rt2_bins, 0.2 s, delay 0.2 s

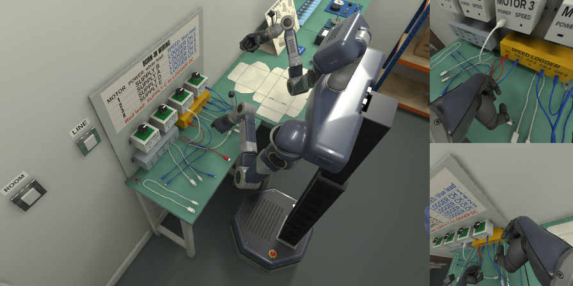R 489 -323 373, 11 87 -48, 93 -26 -26, 6, tips 17 32 106, 18 63 108, 6 43 74, -10 40 66, -21 39 60. L 456 -60 109, 22 -48 -85, -63 -74 25, 11, tips 17 -28 106, 18 -66 108, 6 -44 74, -10 -40 66, -21 -40 59. Base. Camera 37 769 1216, 28 -52 -81, -86 -51 2

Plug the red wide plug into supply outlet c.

0 128 128 128 128 128 128 237 128 128 128 128 128 128 128 128 128 128 128 128 128 128 128 112 129 123 127 132 72 224 128 128 128 128 128 128 128 128 128 128 128 128 128 128 128 128 128 128
